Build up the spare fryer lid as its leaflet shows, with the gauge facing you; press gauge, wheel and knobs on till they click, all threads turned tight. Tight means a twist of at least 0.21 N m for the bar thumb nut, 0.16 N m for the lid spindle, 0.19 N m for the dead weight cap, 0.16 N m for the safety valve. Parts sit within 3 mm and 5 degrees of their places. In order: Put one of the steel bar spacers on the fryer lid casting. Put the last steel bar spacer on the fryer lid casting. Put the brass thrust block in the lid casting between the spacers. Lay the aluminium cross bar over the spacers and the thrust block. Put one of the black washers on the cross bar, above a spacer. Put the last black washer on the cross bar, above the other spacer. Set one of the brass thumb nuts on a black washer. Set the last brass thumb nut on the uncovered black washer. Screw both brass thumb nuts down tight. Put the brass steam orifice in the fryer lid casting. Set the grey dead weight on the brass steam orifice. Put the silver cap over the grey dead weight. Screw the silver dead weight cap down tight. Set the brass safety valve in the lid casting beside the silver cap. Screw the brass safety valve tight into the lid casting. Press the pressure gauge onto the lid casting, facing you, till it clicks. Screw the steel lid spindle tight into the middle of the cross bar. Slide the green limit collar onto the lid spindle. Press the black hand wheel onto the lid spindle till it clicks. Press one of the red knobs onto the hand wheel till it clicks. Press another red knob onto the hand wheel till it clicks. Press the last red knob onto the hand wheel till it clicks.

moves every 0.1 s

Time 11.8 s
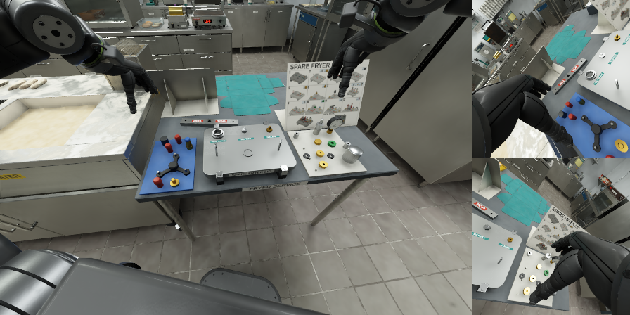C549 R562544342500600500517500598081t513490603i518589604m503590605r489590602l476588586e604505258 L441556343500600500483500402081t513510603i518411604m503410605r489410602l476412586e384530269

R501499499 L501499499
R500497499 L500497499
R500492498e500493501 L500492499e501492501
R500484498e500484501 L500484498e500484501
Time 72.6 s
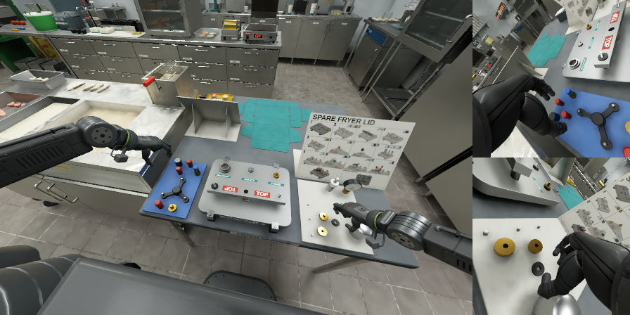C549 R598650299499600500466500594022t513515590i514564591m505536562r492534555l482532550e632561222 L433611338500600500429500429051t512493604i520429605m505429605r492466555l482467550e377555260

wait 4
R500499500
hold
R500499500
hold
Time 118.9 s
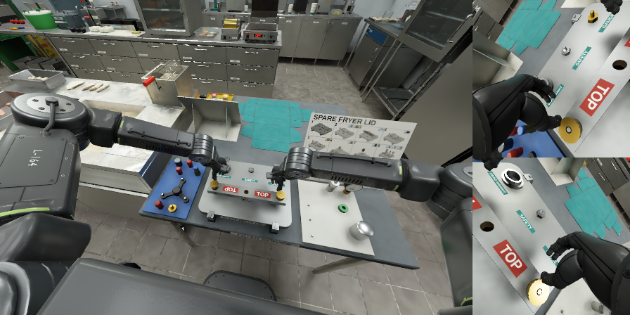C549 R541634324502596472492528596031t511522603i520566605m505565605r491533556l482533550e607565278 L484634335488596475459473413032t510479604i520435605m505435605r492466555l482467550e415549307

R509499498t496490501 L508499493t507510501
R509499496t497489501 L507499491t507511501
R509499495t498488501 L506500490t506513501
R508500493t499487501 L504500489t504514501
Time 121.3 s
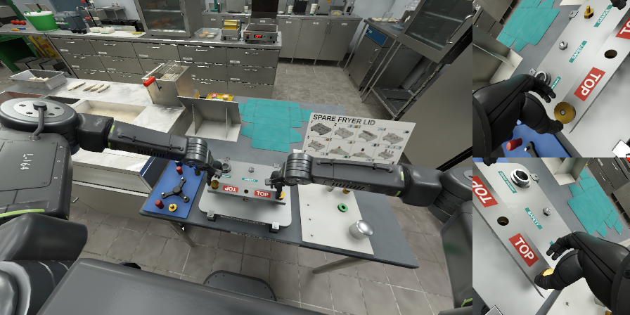C549 R539634320502596472492528596040t517512605i520566605m505565605r491533556l482533550e608566278 L480634332488596475459472413039t508487604i520435605m505435605r492466555l482467550e410550305

R499499507t497509499 L503499507
R501499507t496508499e496497504 L505499506t504492499
R502499508t495507499e496497504 L506499505t505494499
R504499507t494506499e497497503 L508499504t506496500
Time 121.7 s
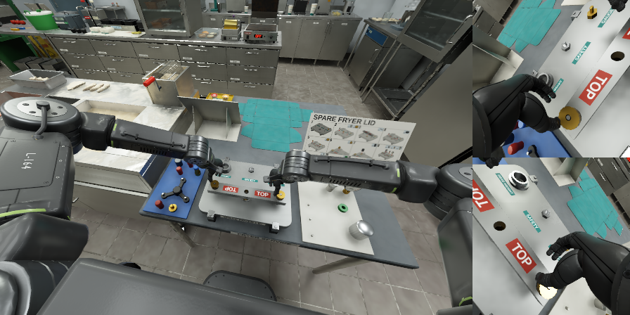C549 R538634322502596472492528596036t518517604i520566605m505565605r491533556l482533550e606566279 L481634334488596475459472413034t509481603i520435605m505435605r492466555l482467550e412550306

R506500507t493504499 L508499503t507498500
R507500505t492501500 L509499502t507500501e509498505
R509500505t490501500 L509499500t507501501e509497505
R510500503t489501500 L510499498t507503501
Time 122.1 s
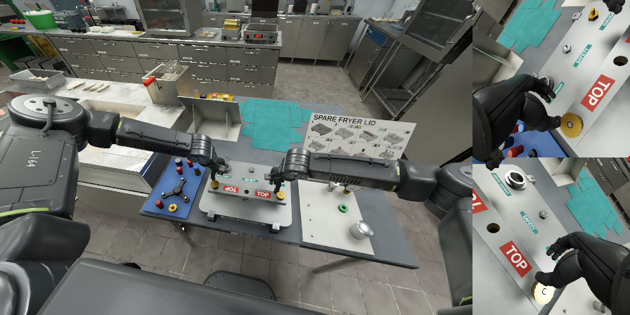C549 R540634324502596472492528596035t519517604i520566605m505565605r491533556l482533550e607565279 L483634335488596475459473413033t510480604i520435605m505435605r492466555l482467550e414550307

R511500503t487500499 L511500497t508504501
R512500501t486499499 L511500495t509505501
R513500499t484498499 L510500493t509507501
R513500497t482497499 L509500492t509509501
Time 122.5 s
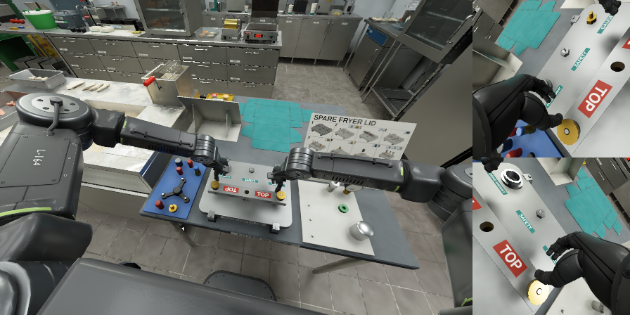C549 R542634324501596472493528596033t522520604i520566605m505565605r491533556l482533550e608565277 L486634334488596475459473413031t514478604i520435605m505435605r492466555l482467550e417550307

R500500499t479495499 L500499499t507512501
Rt477493499 Lt505514501
Rt486490499 Lt501514501
Rt493489499 Lt498513500
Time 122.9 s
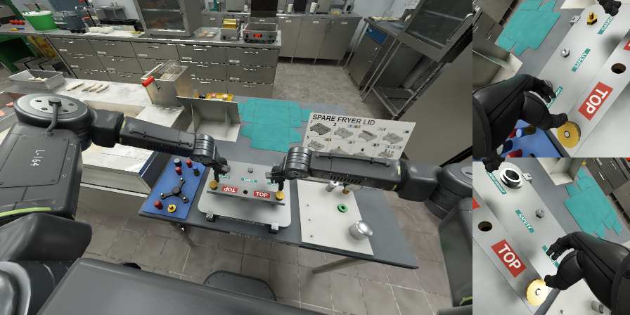C549 R540634325502596472492528596032t503520603i520566605m505565605r491533556l482533550e606565278 L485634335488596475459473413035t520482604i520435605m505435605r492466555l482467550e415550307

Rt497488500 Lt496513500
Rt500487500 Lt494514500
R501499497t502486501 L500500495t492515500
Rt504485501 L500500493t490515500
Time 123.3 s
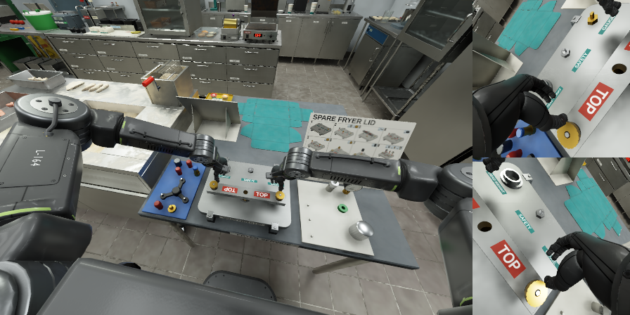C549 R540634325502596473492527596034t503519603i520566605m505565605r491533556l482533550e606565278 L485634334488596475459473413036t519483604i520435605m505435605r492466555l482467550e415550307

Rt506484502 L501500491t490516500
Rt507483502 L501500490t490517500
Rt509483501 L501500489t490518500
Rt510483501 L501501489t492519500
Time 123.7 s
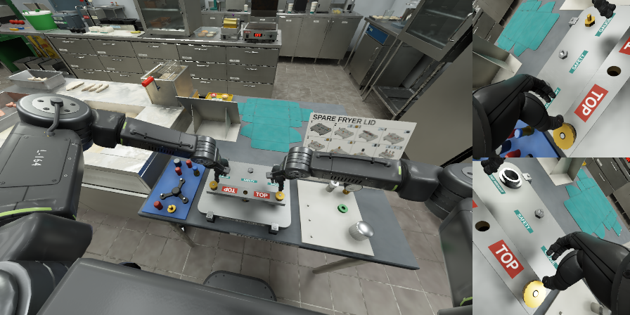C549 R540634325502596473492527596036t506517603i520566605m505565605r491533556l482533550e605565277 L486634333488596475459473413033t512480604i520435605m505435605r492466555l482467550e415550306

Rt511482501 L500501488t493521500
Rt511482501 L498501487t495523499
Rt512481500 L496501486t497525499
Rt512481500 L495501486t499528499
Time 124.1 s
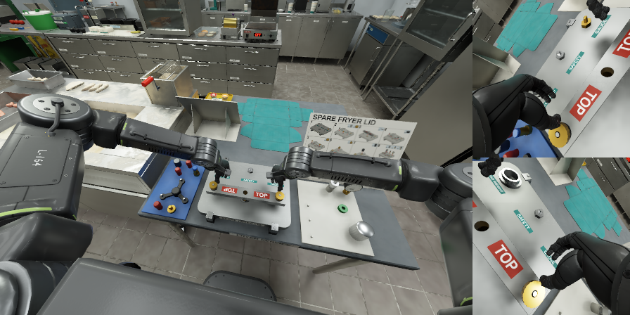C550 R540634325502596473492527596037t510516604i520566605m505565605r491533556l482533550e605565277 L487634330488596475459473413030t511477603i520435605m505435605r492466555l482467550e415550306

L493502486t499530500
Rt510480499 L491502488t496530499
Rt510479499 L491500491t493516497
Rt510478499 L493500494t499493500
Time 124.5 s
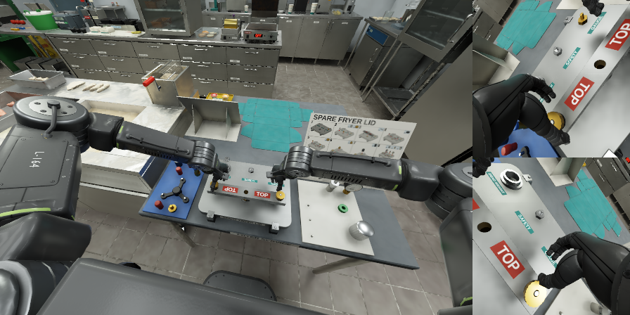C549 R541634325502596473492527596036t514517604i520566605m505565605r491533556l482533550e606565278 L485634328488596475459473413060t510507602i520435605m505435605r492466555l482467550e414551306

Rt508477499 L494500496t502483502
R499501495500500500500 L494499496t503482502
R499501494t507478499 L493499497t502488501
Rt506478498 L493499498t501490500
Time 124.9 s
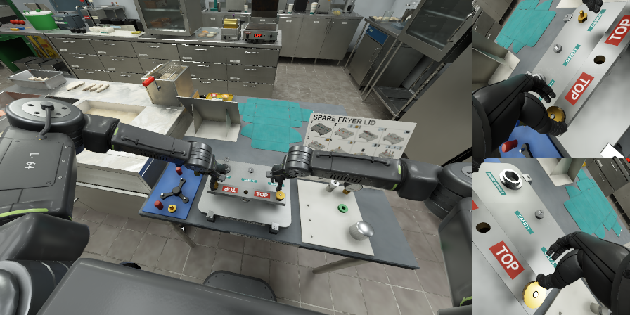C549 R540634325502596473492527596037t515516604i520566605m505565605r491533556l482533550e606565278 L483635327488596475459472413045t513492605i520435605m505435605r492466555l482467550e412551305

Rt505478498 L493499501t500490499
L493499502t500491499
Rt505478498 L494498503t500491499
Rt505479498 L495498504t499490499
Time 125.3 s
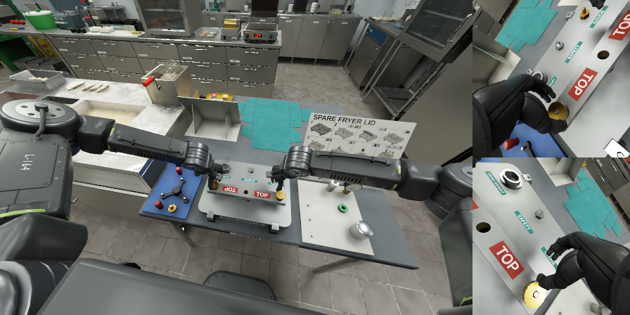C549 R541634326502596473492527596037t515516604i520566605m505565605r491533556l482533550e606565278 L481635328488596475459472413043t515490605i520435605m505435605r492466555l482467550e410551304

Rt505481498 L496498506
Rt504482499 L497499507t497489499
Rt501484499 L499498508e506497503
Rt502484499 L501498508t498487499
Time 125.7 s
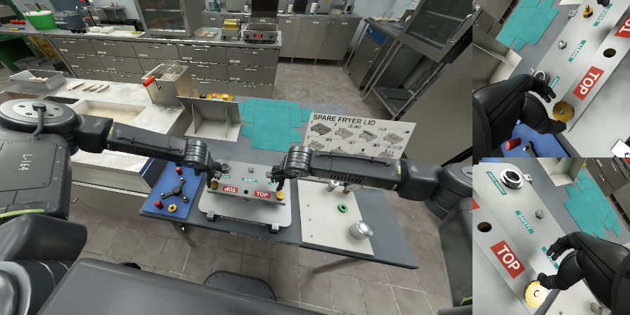C549 R541634326502596473492527596036t514517603i520566605m505565605r491533556l482533550e606565278 L480634330488596475459472413043t511490605i520435605m505435605r492466555l482467550e410550304

Rt498485499 L502498508
Rt500485499 L504499506t502488499
Rt497486499 L506499504t504492499
Rt500486500 L507498503t505495499
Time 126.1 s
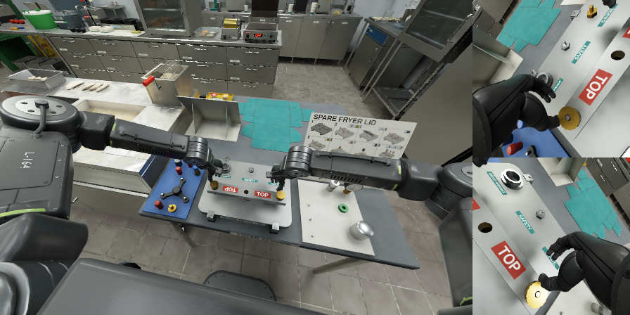C549 R540634325502596473492527596036t513517602i520566605m505565605r491533556l482533550e606565278 L481634333488596475459472413031t509478603i520435605m505435605r492466555l482467550e411549305

Rt501486500 L507499502t505500500
Rt498486500 L507499501t505503501
Rt502486500 L508499500t506504501
Rt501486500 L509499498t507505501
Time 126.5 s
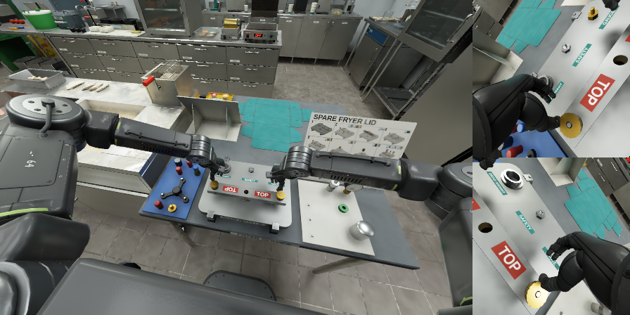C549 R541634325502596473492527596036t513517601i520566605m505565605r491533556l482533550e606565278 L483634334488596475459472413034t509481604i520435605m505435605r492466555l482467550e413549306

Rt499487500 L509499496t508505501
Rt499487500 L510499494t509505501
Rt502486501 L510498493t511505501
Rt502487501 L510498491t514506501
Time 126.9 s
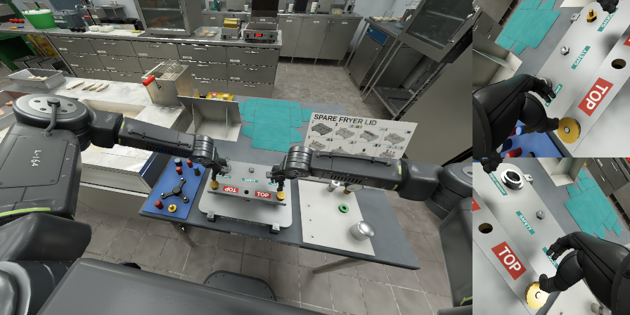C549 R541634325502596472492528596037t512516601i520566605m505565605r491533556l482533550e607565277 L485634334488596475459472413034t505481603i520435605m505435605r492466555l482467550e415550306

Rt504488500 L509498490t516507501
R502499497t503488500 L501498498t519509501
L500498499t521511502
Lt523512501
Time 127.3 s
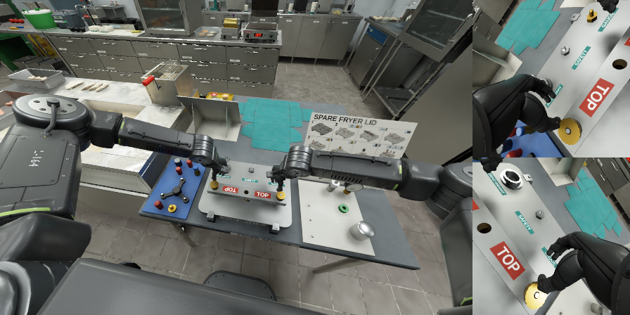C549 R541633325502596472492528596038t514515601i520566605m505565605r491533556l482533550e607565277 L484634334488596475458473413034t508482604i520435605m505435605r492466555l482467550e415550306

Lt521512501
Lt521512500
Lt521513500
Rt501490500 Lt521513499
Rt501491501 Lt521513499
Lt522514499
hold
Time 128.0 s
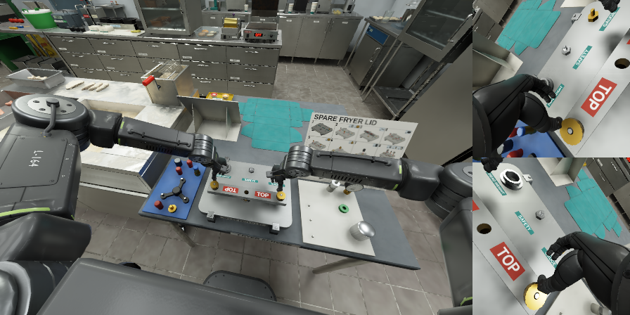C550 R541633325502596472492528596039t514514602i520566605m505565605r491533556l482533550e607565277 L484634335488596475458473413036t511483604i520435605m505435605r492466555l482467550e415550306

Lt522515499
R500498498t501484500i500507500m500507500 L507497496t523519498i500497500m500497500
R495493505t501483499 L512492505t524525497i500493500m500492500
R493488508501499501500m500506500 L514486507501499500500t524526496m500493500
R497485497504494501500t501488499 L508482494504498498500t522525495
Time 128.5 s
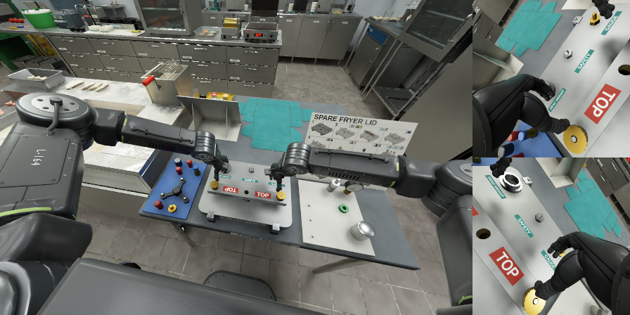C549 R539632327502596472491528596058t515501601i520572605m505572605r491533556l482533550e605564279 L487632337488596475458473413054t526495604i520429605m505429605r492466555l482467550e417549307

R504485483508489502500t499500501 L496483478507499497500t510517495
R508489470510485503500t498507503 L486487466510499495500t488494503
R509493466511483503500t498509503 L484494464512500494500t482486504e470506481
R508499470511481504500t499506502 L488507470515500493500t484485504
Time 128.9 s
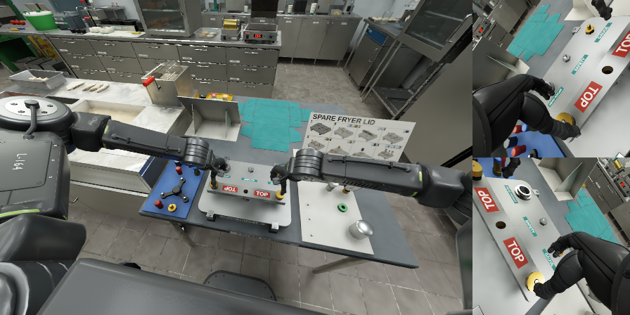C549 R541628321503599483476517596056t513503604i520572605m505572605r491533556l482533550e612563273 L483628329493599486458485410063t523503604i520428605m505427605r492466555l482467550e408549303

R507504477511481504500 L493515480515500493500t491491501
R505511486511481504500 L498514490510500495500t494496500
R502514492510483503500e510507483
R501511497507489502500e505503491
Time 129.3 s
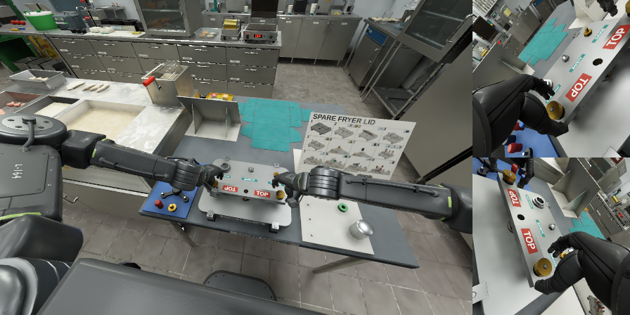C549 R542630316501600497454503589054t513506604i520572605m505572605r491533556l482533550e619565264 L482632325500600500458500409054t513494605i520428605m505427605r492466555l482467550e403555300

hold
R500501499
hold
hold
R499499498500502500500t500504500i500496500m500496500 L497499499500502500500t500496500i500505500m500504500
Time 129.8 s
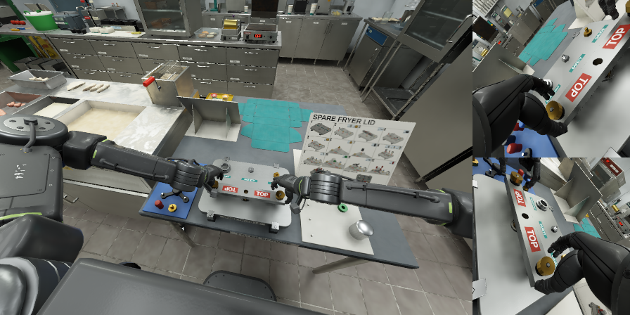C549 R542632315500600500450500587054t513506604i520572605m505572605r491533556l482533550e619566263 L482632325500600500458500409054t512494604i520428605m505427605r492466555l482467550e403556300

R498499497500505500500t500510500i500491500m500491500 L495499500501505500500t500491500i500510500m500510500
R498500497500507500500t500512500i500488500m500488500 L495499500501507500500t500488500i500513500m500512500
R499499498500507500500t500511500i500488500m500488500 L497499499500507500500t500489500i500512500m500512500
R500500499500507500500t500510500i500488500m500488500 L499500499500507500500t500490500i500511500m500512500
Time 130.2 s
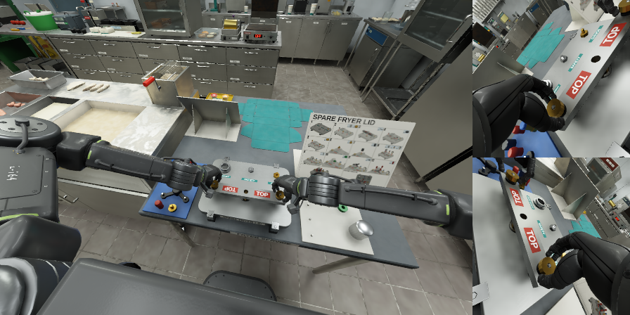C549 R542632315500600500456500590031t513517605i520561606m505561605r491533556l482533550e619567263 L481632325500600500451500413031t512483605i520440605m505439606r492466555l482467550e401555298

R500500499500507500500t500509500i500494500m500495500 L500500499500507500500t500493500i500499500m500501500e497501497
R500500498500507500500t499499500i499499500m500499500 L500500498500507500500t501495499i499503499m500504498r500500499l500500499
R500500498500507500500t501513496i498494498m500493497r500501499l501500499 L499500498500507500500t502482494i498509497m499509495r500500498l500500498e494504495
R500500498500507500500t503526490i498486495m499486493r500500497l501500498 L500499499500507500500t503471487i498518494m499517492r500500497
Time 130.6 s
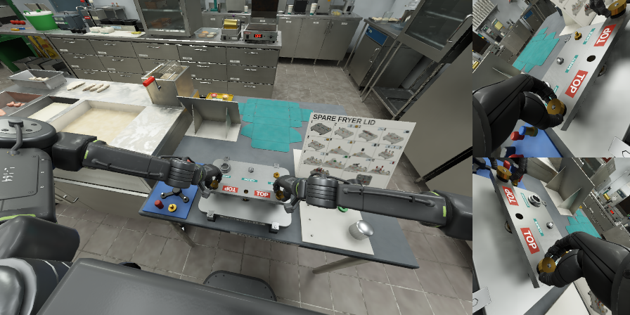C549 R542632315500600500464500593025t513520605i520557606m505558606r492534555l482533549e618569264 L481632325500600500444500417025t513478604i520440605m505441605r492466555l482467549e400555297

R500500499500507500500t504534485i498481493m499481491 L500499499500507500500t503471487i498519494m499517492l500500498
R501499499500507500500l501500498 L500499499500507500500t503469486i498521493m500520492r500500498l501500498
R501499499500508500500t504533485i497481493m499480491r500500498l501500498 L500499499500508500500t501476491i498516496m500516495r500500498
R501499499501512500500r500500498 L500499499500511500500r500500498l501500498e496497497
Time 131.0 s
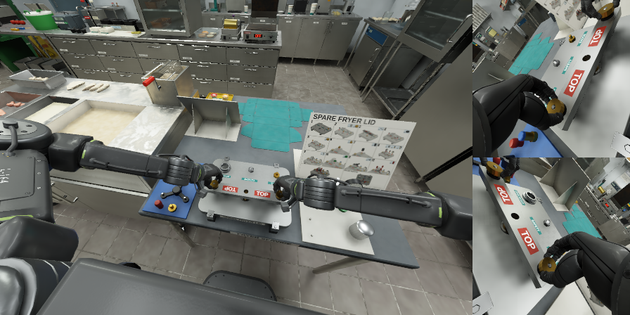C549 R542632315499600500472500596021t512522604i522555605m505558605r492533553l483533547e617570264 L481632325500600500437500422022t515477604i521443605m505442605r492466552l483467547e399555296

R501499499501516500500t505533484r500500498l500500498 L500499498500516500500t499476491i497514496m499514495r500500498l500500498e494499495
R501499499500519500500 L500499498500519500500t499473489i497516495m500516494r500500498
R502499499500520500500t508534484i495484494r500500498l500500498 L500500498500520500500t499470487i497518494m500517493r500500498l500500498e498496498
R502499499500520500500 L500500498500520500500t499469485i497519493m501518492r500499498e498496499
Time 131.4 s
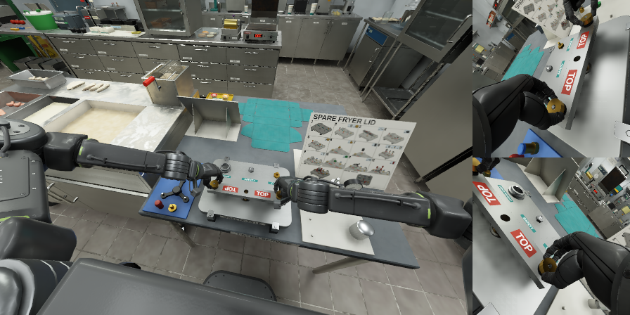C549 R542632315499600500489500599021t509522604i523553605m504558605r492533551l482533545e615573266 L481632325500600500425500434022t516477604i520442605m504443605r492467550l482467545e398554295

R502499498500520499500e489501514 L500499498500519500500t498469485l500499499
R502499498500517499500t510534484r500501498l500501499e489495516 L500499498500516500500t496469486l500499499e501495501
R502499498500512499500e491490515 L501499497500512500500
R502499498500509500500e493487513 L501499497500508500500t495470486r499499499l500499499
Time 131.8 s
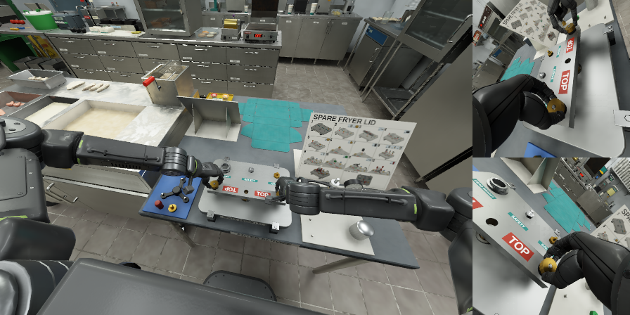C549 R542632314500600500511500599021t509522604i521553605m504558605r492534548l482534543e612572271 L481632325500600500412500453022t518477604i519442605m505443605r492466548l482466543e398552294

R502499498500508500500e493484513 L500499497500507501500e503498501
R502499498500508500500t512534484i496483493m501478490r500501499l500501499e492479515 L500499497500507501500t494469485m499517492
R503499498500508500500e491477515 L500499497500507500500
R502499498499508500500e490477515 L500499497500507500500t493469486r500499500e503497503
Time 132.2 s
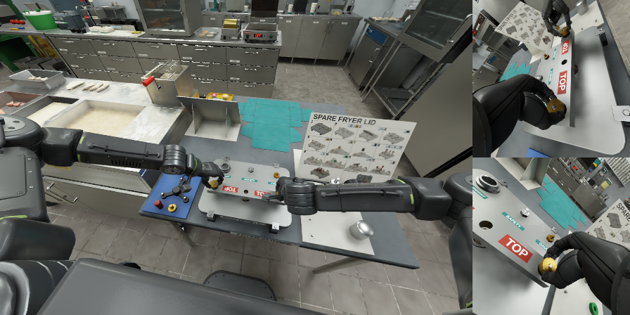C549 R542632315499600501519499598021t509522604i521553605m510558605r492535547l482535543e609566275 L481632325500600500409500460021t518477604i519442605m504443605r491465547l482465543e398551295

R501499497499507500500e489478514 L500499498500507500500
R502499497499507499500t513533484i496484493r499501500e489481513 L500499498500508500500t492470485e503498503
R502499497500507499500e489482512 L500499498500508500500
R502499498500508499500t514532486i495484494e488484512 L500499498500507501500e503500503
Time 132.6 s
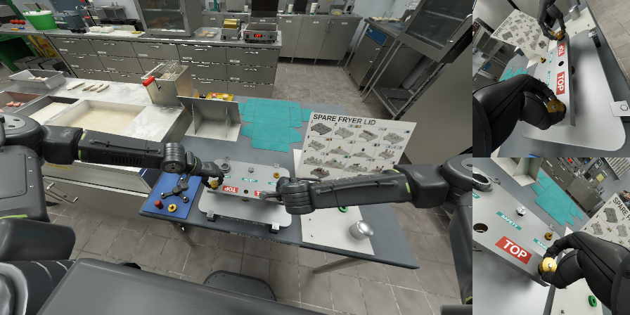C549 R542632315499600500526500597021t509522604i522553605m511558605r492535547l482535542e605559280 L481632325500600500406500466021t517477604i519442605m504443605r491464547l482465543e398551295

R502499498500509500500e487482512 L500499498500508501500t491470485
R502500498499512500500t515532486e480476516 L500499498500512501500e501504501
R502500497499516500500i496484494e475472518 L500499498500516500500t490470485
R500499498500498500500t514532486e504505497 L501499498500498500500e501504501
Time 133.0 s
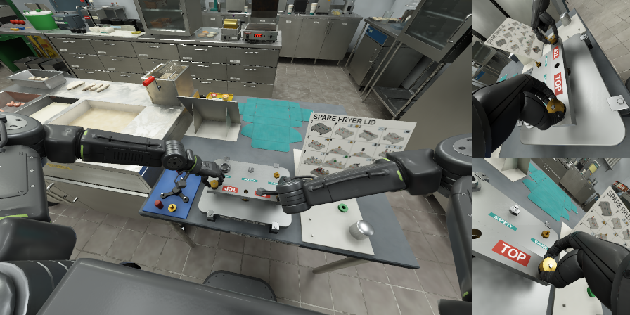C549 R541632315499600500538500593022t512522604i521554605m511558605r491536547l482535542e599552285 L481632325500600500402500479022t516476604i519442605m504443605r491464547l482465543e399551296

Le501496501
R502500498t512531485m493477489 L501499498
Rt492514493i498487495m494484493
Rt490500501 Lt492469485i499517494
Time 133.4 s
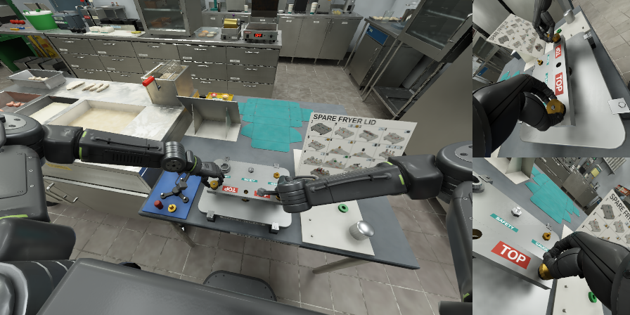C549 R541632316499600501532499595000t526548594i519549604m509554604r491536547l482535542e602556282 L481632325500600500404500472022t514477604i519443605m504443605r491464547l482465543e398551295

Rt488474511i501508501m497503501r501498508l501498508 Lt496478492i499512496m500512495
R502498494t490469510i501515501m499509501e498496501 L500498499t497493498i499504499m500504499
Rt488462509i501522500m499516500e498492503 Lt500501500i499500500m500499500e500505500
Rt486454507i500516500m499516499l500500502 Lt499502500i499499500
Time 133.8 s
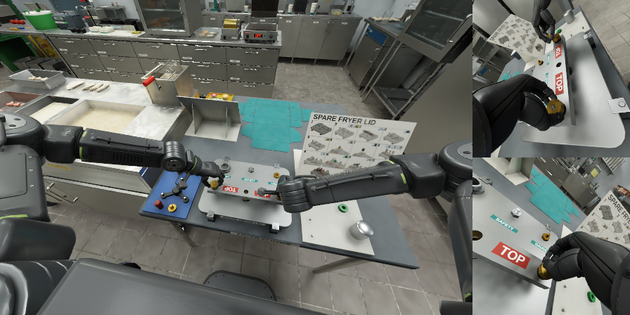C549 R541631316499600501532499595013t520538599i520564605m505563606r492534555l483533550e602554283 L481632325500600500404500472024t516478604i520441605m504442606r491464547l482465543e398551295

R501502496t487454503i500507500m500508500 L501497499t499502500i499499500m500499500
R501499497t490459499i500500501m500501500e495490503 L501494499t499502500i500498500m500499500
R501494495t490461497i500498500e495483503 L501489499t499507500i500494500m500495499r500500501l500500501
R503490491t493473497e495479502 L501484497t499513500i500488499m501490499l500501503e496498495
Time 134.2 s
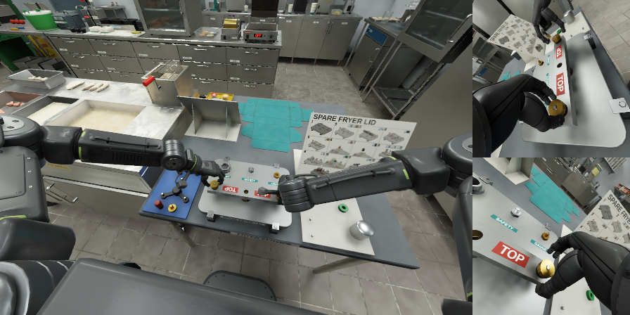C549 R542630315499600500532500595055t510503604i520571606m505571605r492534555l482533550e601550283 L481631325500600500404500472029t515481604i519439605m504440606r491464547l482465543e398551294

R503486491500500499500t503508501e498479500 L501484497501500500500t499510501i500491500m501491500r500502505
R502491493499500498500t506518504 L500490498i500496500r500501503l501502504
R501495497t505517503 Lt499501500r500502504l500500503
Lr500501503
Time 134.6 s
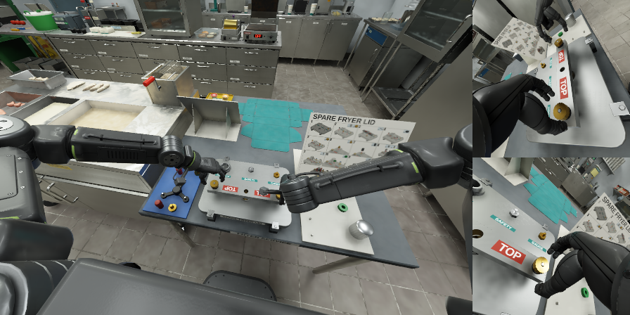C549 R542626313500600500532500595055t511502604i520569605m505570605r492534555l482533550e600545284 L481626326500600501404500472049t513492605i519430605m505430605r492466551l482467547e396551294

Rt501504500 Li501501500l500500501
Lr500500502l500500501
Rt500501500
Ll500500501
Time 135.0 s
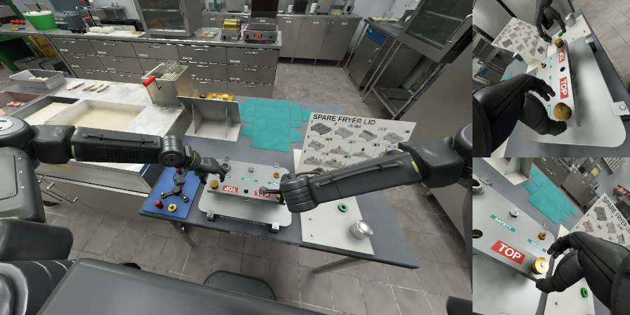C549 R542626313501600500532500595048t512509604i520569605m505570605r492534555l482533550e600545284 L481626325500600500404500472048t513491604i520431605m505430605r492467555l481466549e396551294

R501500499 L501499499r500500501
hold
L502499498
hold
Ll501501501
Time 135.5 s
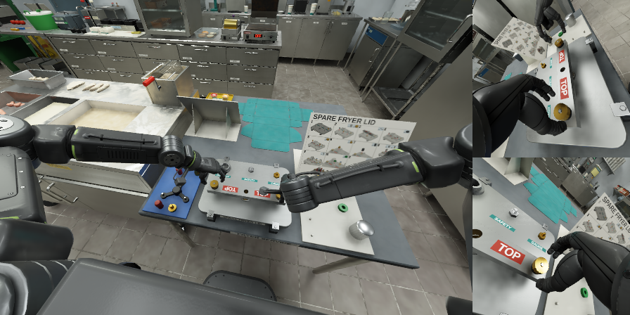C549 R542626313501600500532500595048t512509604i520569605m505570605r492534555l482533550e600545284 L481626325500600500404500472048t513491604i520431605m505430605r492467555l481466549e396551294

hold
Lt500499500i500501500m500501500
L500496499500497500500
L500490499500493500500t500489499i499505500m500505499r500499499l500500499
L500489499500487500500t500497500i500503500m500503500r500499500l500499500
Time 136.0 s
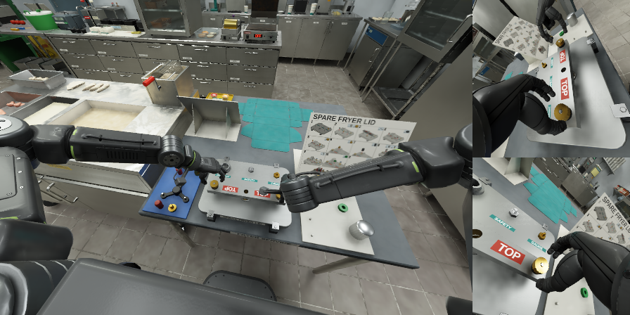C549 R542626313501600500532500595048t512509604i520569605m505570605r492534555l482533550e600545284 L481625325500600500405500469044t513489604i520432605m505432605r492467555l482467550e396550293

L500493499500483500500t500491499i499505499m500505499
L500498499500480500500t501479495i499512498m500511497r500500498l500500498
L500500499500478500500t500502500i500500501m501500500r500501500l500501500
L501500500501477500500i501497501r500500501
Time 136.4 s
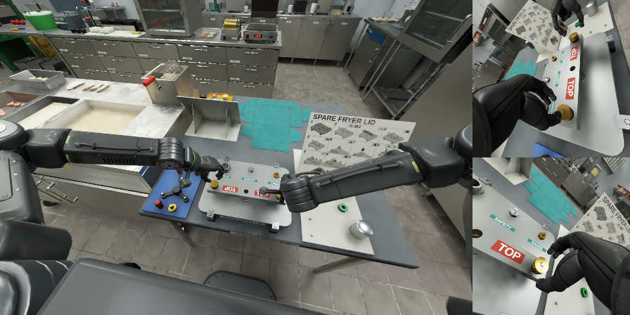C549 R542626313501600500532500595048t512509604i520569605m505570605r492534555l482533550e600545284 L481624325500600500414500449021t513474602i519441604m505440603r492466554l482467549e395552292

L501500499501477500500i501494501m500494502l500500501
L501501499501478500500t500505501
L500501499500478500500e505506505
L500502499500478500500
